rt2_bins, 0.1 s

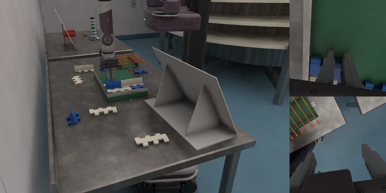R 185 -525 376, 0 0 -100, 0 -100 0, 94. L 350 120 46, 0 0 -100, -95 -30 0, 18. Base. Camera 254 1313 520, -7 -89 -44, -100 8 0

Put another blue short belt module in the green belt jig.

0 128 128 128 128 128 128 0 128 128 128 128 128 128 255 128 128 128
